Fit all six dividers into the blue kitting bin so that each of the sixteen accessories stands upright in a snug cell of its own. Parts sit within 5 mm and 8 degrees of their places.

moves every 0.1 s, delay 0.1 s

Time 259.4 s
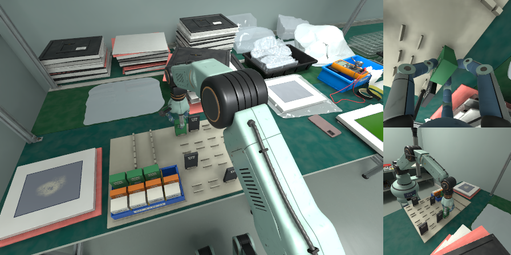C549 R485649389499600500474500596038t500471647i523514647m479513648e518555315

Rt500508497i491494496m507494495
R500499500i494495498m505495497
R500494500498500500500t500509498m503495498
R500486500496500499500t500507498i496496498m505495498
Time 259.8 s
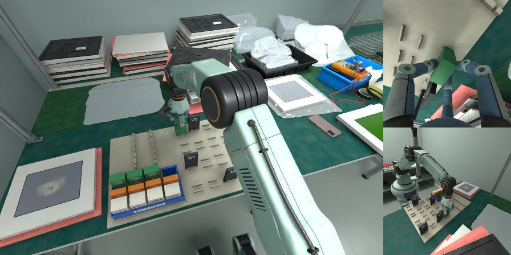C549 R485649389499600500474500596031t500472646i518512645m483512645e518555315

R500475500497500499500
R499467499498500499500
R498465492
R497471484
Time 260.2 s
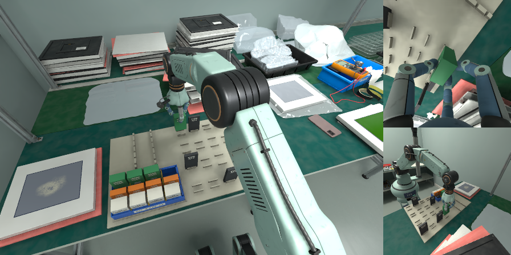C549 R485637388500600496474504596030t500472647i517512645m484512645e519554315

R496477472
R495484462
R493485451
R491485444
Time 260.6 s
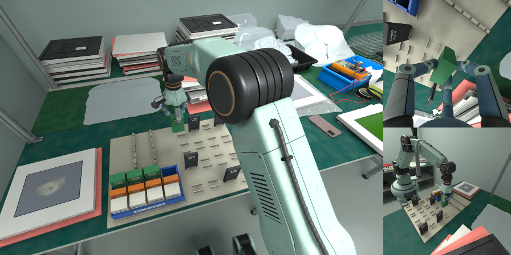C549 R483628375500600496474504596030t500472647i517512645m484512645e520541306

R490483440
R491483440
R492485445
R492487449
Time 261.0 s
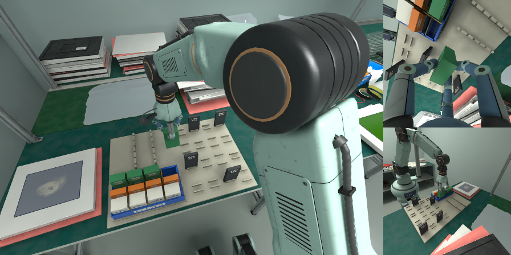C549 R479621349500600496474504596030t500472647i517512645m484512645e523525289

R493493459
R495500470
R497507482
R498512492
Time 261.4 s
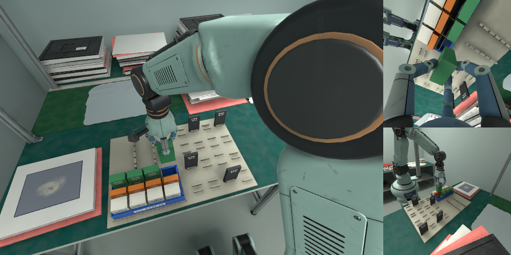C549 R476620333500600496474504596030t500472647i517512645m484512645e527518278

R499509498500500501500
Ri497495499m503494498
hold
hold
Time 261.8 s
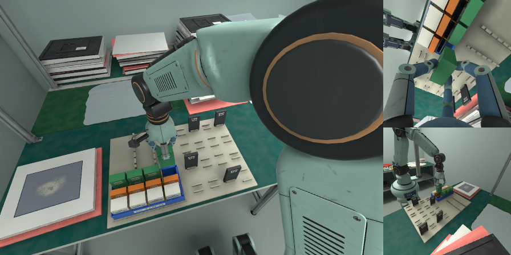C549 R476623331499600496474504596030t500471647i517512645m484512645e527518278

R499505501
R500511501i497496498m504495498
R500515500499500500500
R500518500
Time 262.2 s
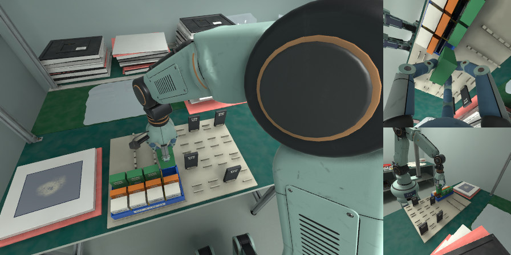C549 R476626332499600495474504596030t500471647i517512645m484512645e526518279

R500519501
R500520500
R500519500500500501500
R500518501
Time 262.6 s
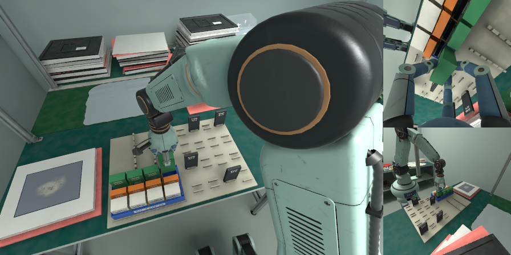C549 R476634332499600495474505596030t500471647i517512645m484512645e523521282

R500519501
R500519500
R500519500
R500518500
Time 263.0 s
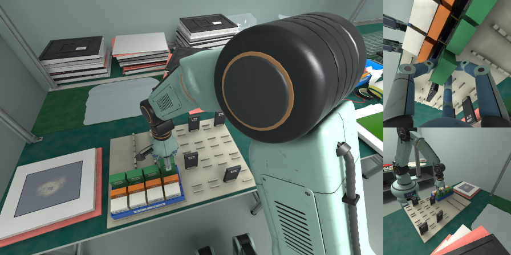C549 R476643332499600495473505596030t500471647i517512645m484512645e521524286

R500515500
R500510500
R500505500
hold
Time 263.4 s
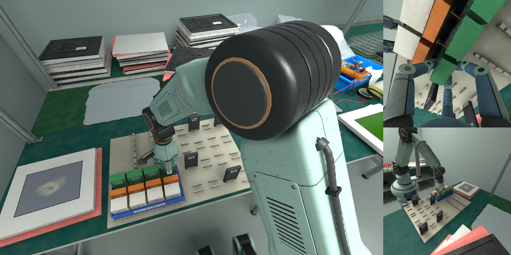C549 R476648332498600495473505596030t500471647i517512645m484512645e519527288

R500500500
hold
Rt500506498i498497498m503496498
Rt500502500i499499500m501499500
Rt500499500i501501500m499501500
Rt500497500i503502500m497501500
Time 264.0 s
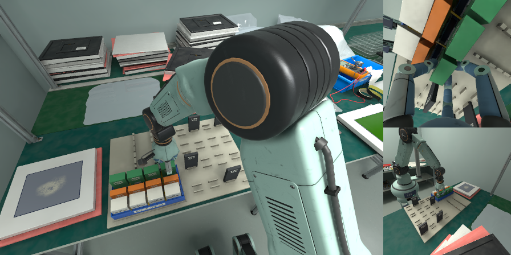C549 R476649332498600495473505596031t500471647i517512645m484512645e518527289

Rt500495500i505502500m495502500
Rt500492499i510504501m488505500
Rt500496500i509504502m490504501
Rt500501500i507503501m492503501
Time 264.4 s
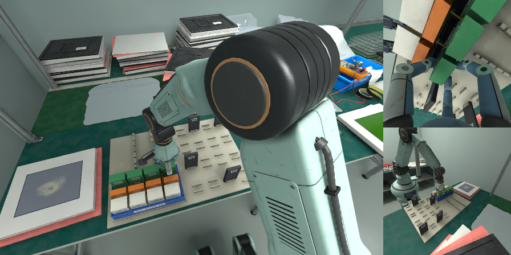C549 R476649332498600495473505596042t500465647i522515645m478515646e518527289

R500499500t500502500
R500493500i502500500
R500486500
R502475501i501500500
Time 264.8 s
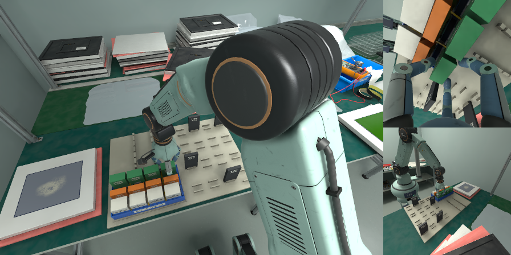C549 R476647332498600495473504596052t500465647i529517646m471517646e519526288

R506467503
R516469507501500500500
R526476511502500500500
R534484513502500500500
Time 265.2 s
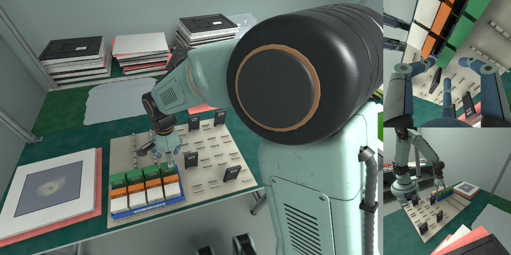C549 R479635334498600496473504596052t500465647i530517646m471517647e524521283

R536491514502500499500
R533501513502500499500
R526510511502500500500
R515514506
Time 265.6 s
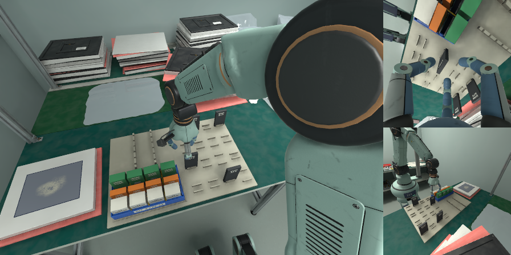C549 R494631339498600499473501596053t500465647i530517646m471517647e531518281

R506514502
R501509501
hold
hold
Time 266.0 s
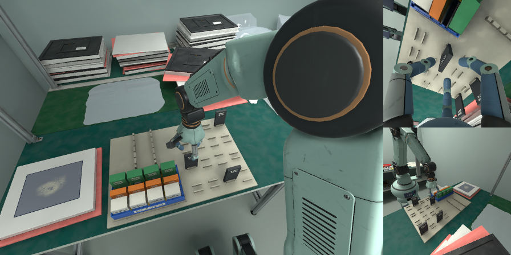C549 R498636341498600500473500596053t500465647i530517646m471517647e531519283

hold
Rt500505500i496498500m504497500
hold
Rt500505500i496498500m504497500
Rt500504500i496497500m504498500
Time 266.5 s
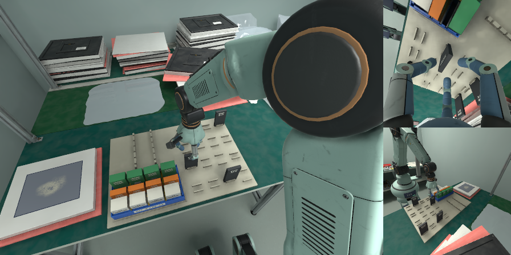C549 R498637341498600500473500596046t500469647i527516646m473516647e531519283

Rt500503499i497498499m504498499
Rt500502500i498499500m502499500
Rt500503499i497498499m504498499
Rt500499500i501500500m499500500
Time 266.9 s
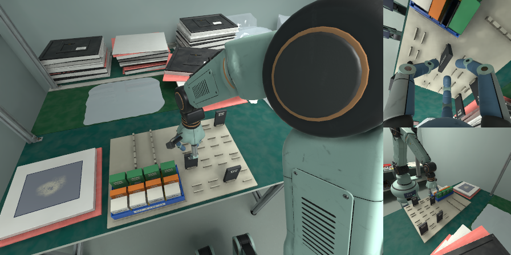C549 R498637341498600500473500596037t500473646i523514646m478513646e531519283

R500503500t500500501i500500501
R500507500t500499501m498501501
R500511500
R501514500
R501515500
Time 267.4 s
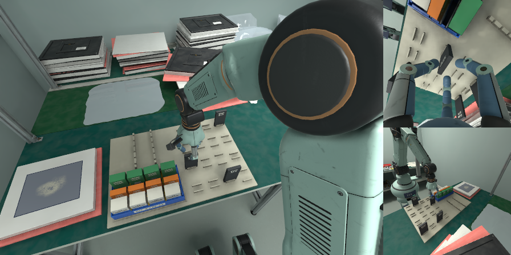C549 R498639341498600500473500596038t500473647i523514647m476514647e531520284

R500513500
R499508500
hold
hold
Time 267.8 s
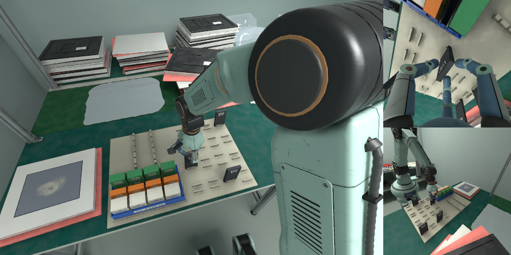C549 R498645341498600500473500596038t500473647i523514647m476514647e529522287

hold
Rt500505500i495497500m505497500
hold
Rt500506500i495497500m505497500
Rt500505500i495497500m505497500
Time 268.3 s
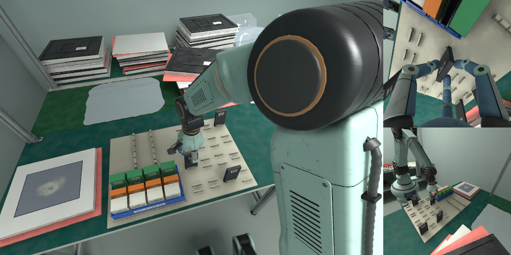C549 R498645341498600500473500596029t500477647i519511647m480511647e529522287

Rt500505500i495497500m505497500
Rt500505500i495497500m505497500
Rt500505500i495497500m505497500
Ri495497500m505497500
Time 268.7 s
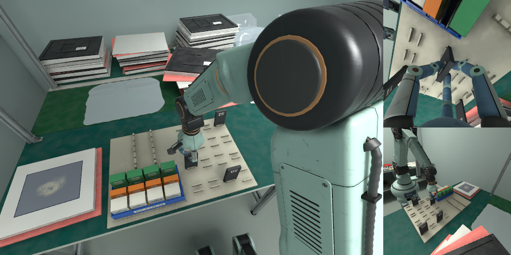C549 R498645341498600500473500596017t500483647i514508647m485508647e529522287

Rt500500499i499499499m506497499
Rt500503498i497498498m503498498
Rt500507497i493495496m505496496
Rt500510496i491494495m506495495
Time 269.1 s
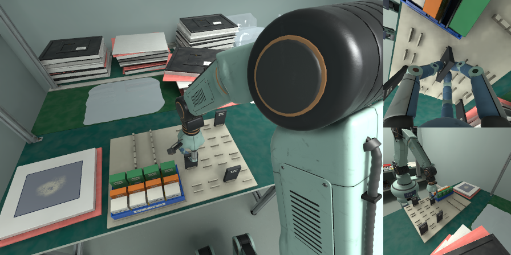C549 R498645341498600500473500596013t500483647i512508647m489507647e529522287

R500497500499500499500i493494496m506495496
R500492500497500499500t500508497i496494497m504494497
R499482501496500499500m503494498
R500471501
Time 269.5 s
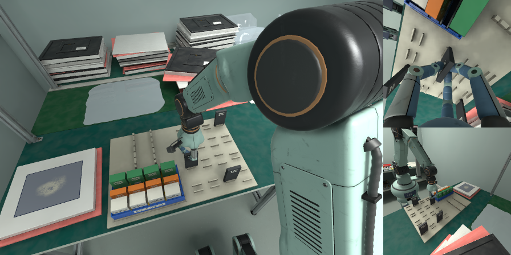C549 R498642341499600497474503596009t500484647i508507645m491507645e529522287

R500463500499500500500
R499457499499500500500t500509496i498493498m502494498
R493458497
R484462493
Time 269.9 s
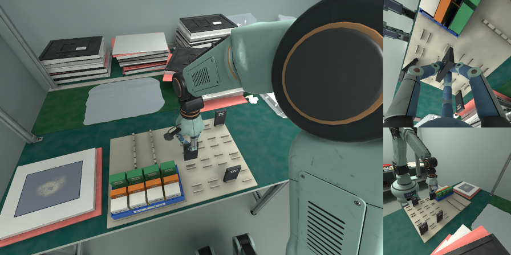C549 R498626341499600495474504596009t500484647i508506646m491506645e532518281

R474471489i494495496m506496496
R465482485
R457490481
R450494478
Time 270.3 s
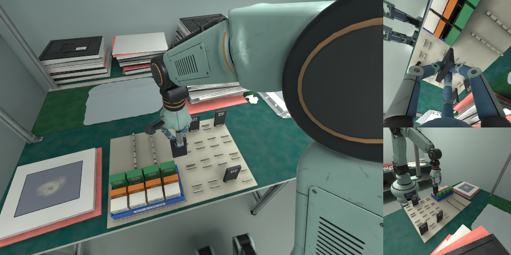C549 R485615335500600495474504596007t500484647i507507645m493507644e532515276

R447495476500500500500
R446495476
R446495476
R446495476
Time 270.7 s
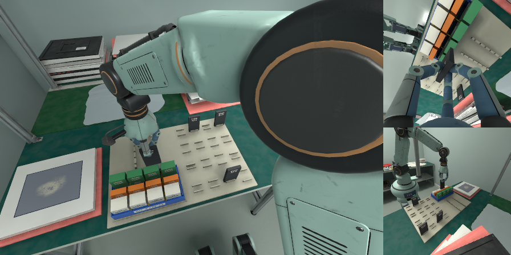C549 R462612325500600495474505596007t500484647i507507645m493507644e524518276

R450496478
R456497480
R464502484
R472511487
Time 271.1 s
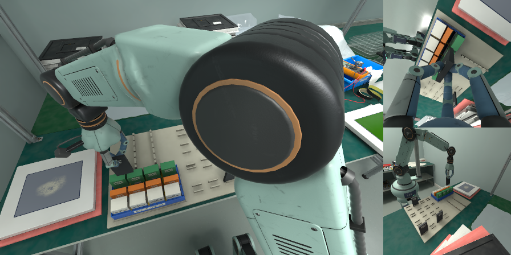C549 R441611316500600495474505596007t500484647i507507645m493507644e513522276

R480517491
R491516496
R498511499
R500505500
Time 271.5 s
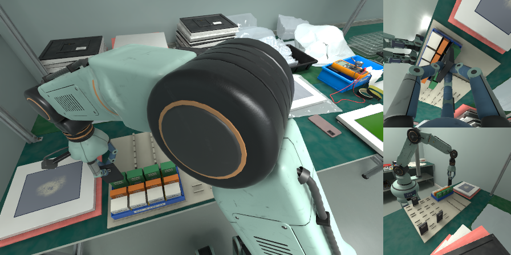C549 R434617313500600495474505596007t500484647i507507645m493507644e506526277

hold
hold
hold
R500503501498500500500
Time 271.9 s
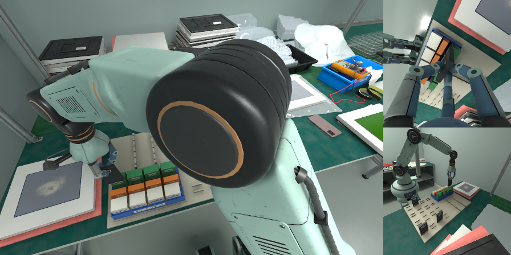C549 R434618313500600495474505596007t500484647i507507645m493507644e505527277

R500507501496500500500
R500513501497500500500
R500517500498500500500
R500523500
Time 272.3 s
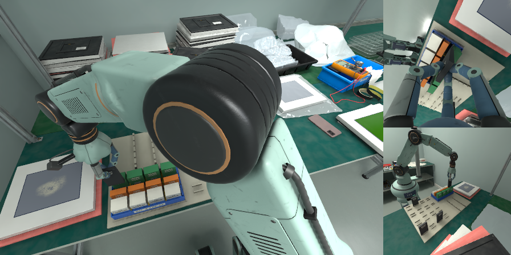C549 R434622313500600491474509596007t500484647i507507645m493507644e504528279

R500527500
R500525500
R500521500
R500519500
